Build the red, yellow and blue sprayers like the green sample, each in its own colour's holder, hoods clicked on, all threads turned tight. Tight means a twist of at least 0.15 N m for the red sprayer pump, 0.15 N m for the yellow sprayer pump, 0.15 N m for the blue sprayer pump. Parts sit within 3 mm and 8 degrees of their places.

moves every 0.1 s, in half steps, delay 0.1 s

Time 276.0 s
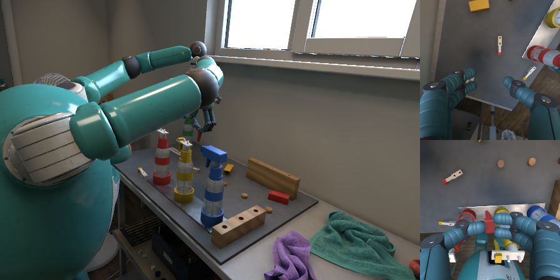C518 R493562476500600499565500424010t500485628i512512630m488513630e492515403 L486549527500600500449500414042t500529645i512471647m488471646e414514526

R385464531
R386468525
R396480520
R411492515
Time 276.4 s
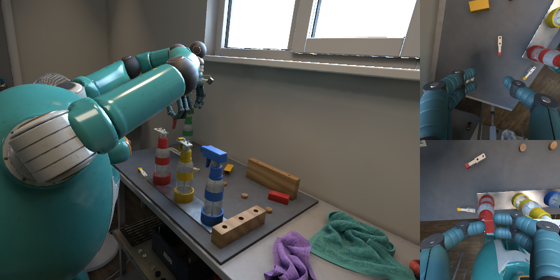C518 R468554483500600500565500424010t500485628i512512630m488513630e480509411 L486549527500600500449500414042t500529645i512471647m488471646e414514526

R445504509
R474510503
R492508501
hold
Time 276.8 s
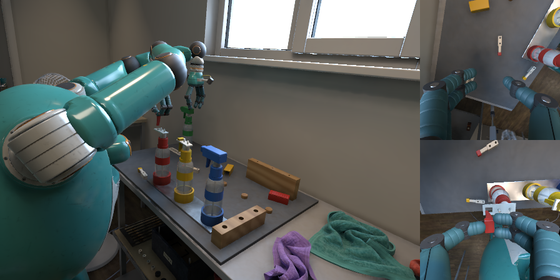C518 R454554486500600500565500424010t500485628i512512630m488513630e473508415 L486549527500600500449500414042t500529645i512471647m488471646e414514526

hold
R500502500
R504504499496500497500
R508506499491502493500
R504508499491502495500
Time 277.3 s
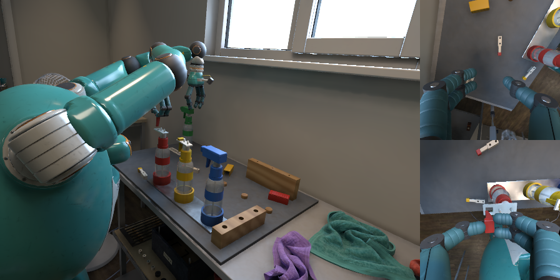C518 R454555486501600498565499424010t500485628i512512630m488513630e473509416 L486549527500600500449500414042t500529645i512471647m488471646e414514526

R500510500
R500512500500500498500
R502512500
R500510500
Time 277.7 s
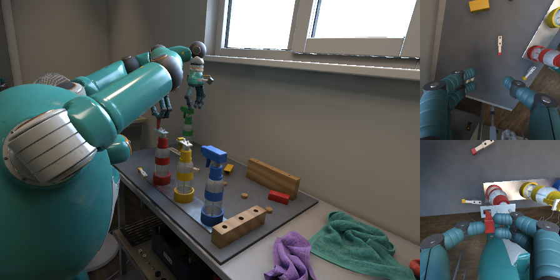C518 R455557486503600495564494424010t500485628i512512630m488513630e470510417 L486549527500600500449500414042t500529645i512471647m488471646e414514526

hold
hold
R500502500
R500506500
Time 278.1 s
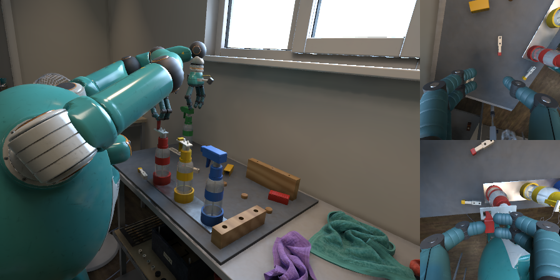C518 R455558486503600495564494424010t500485628i512512630m488513630e471510417 L486549527500600500449500414042t500529645i512471647m488471646e414514526

R500512502
R498524502
R498532502
R498534502
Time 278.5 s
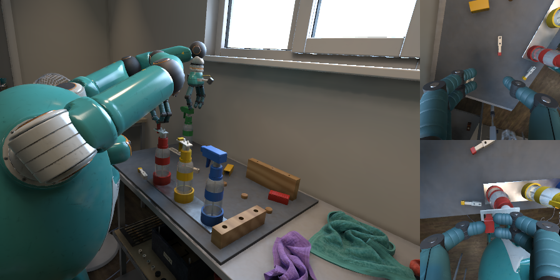C518 R455562486503600495564494424010t500485628i512512630m488513630e472512417 L486549527500600500449500414042t500529645i512471647m488471646e414514526

R500530500
R500520500t500503500i500497499m500497499
R500510500t500502500m500498499
Rt500501500i500499500m500499500
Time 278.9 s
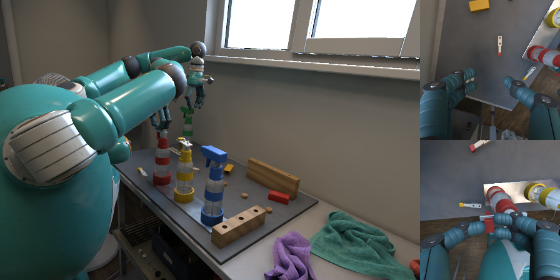C518 R455568486503600495564494424010t500485629i512512630m488513630e473515418 L486549527500600500449500414042t500529645i512471647m488471646e414514526

Rt500499500i500501500m500501500
Rt500498500i500502500m500502500
Rt500497500i500503500m500503500
R500502500
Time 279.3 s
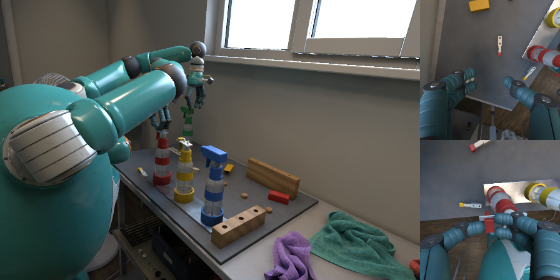C518 R455568486503600495564494424013t500484628i512514630m488514630e473515418 L486549527500600500449500414042t500529645i512471647m488471646e414514526

Rt500498500
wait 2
R500500500t500499500
R500498500
R500490500
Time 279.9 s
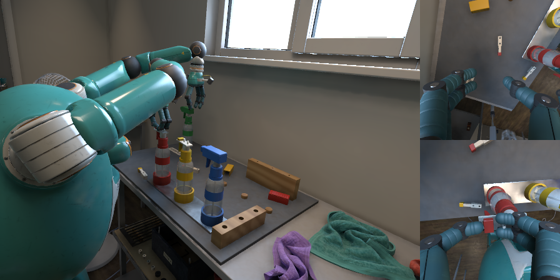C518 R455568486503600495564494424016t500482628i512516630m488516630e473515418 L486549527500600500449500414042t500529645i512471647m488471646e414514526

R500480500i500501500m500501500
R500470500
R500466500t500500501i500501500
R500472500i500501500m500501500
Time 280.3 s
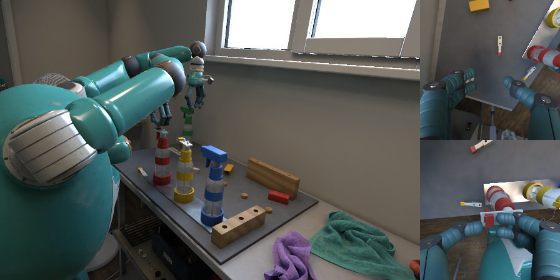C518 R455563486503600495564494424018t500481628i512516630m488516630e472513418 L486549527500600500449500414042t500529645i512471647m488471646e414514526

R500482500t500500501
R500492500
hold
hold
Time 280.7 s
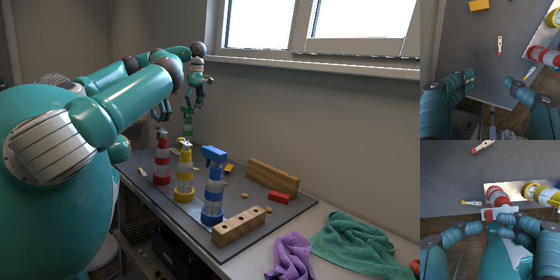C518 R455560486503600495564494424018t500481629i512517630m488517630e471511417 L486549527500600500449500414042t500529645i512471647m488471646e414514526

Rt500500501i500501501m500501501
Rt500494507i500507507m500507507
Rt500477517i500524516m500524516
Rt500460517i500543516m500543516
Rt500456510i500548509m500548509
Rt500466501i500534501
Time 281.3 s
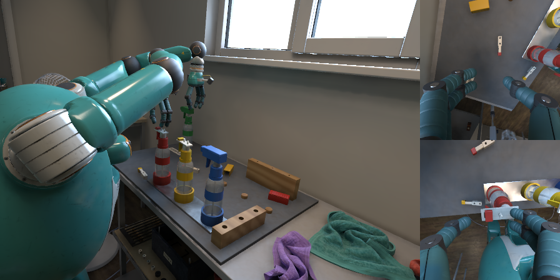C518 R455560486503600495564494424061t500461645i512539646m488539646e471511417 L486549527500600500449500414042t500529645i512471647m488471646e414514526

Rt500480497i500517498m500517498
hold
Rm500502499
R500498500t500504500i500497500m500497500 L498500500
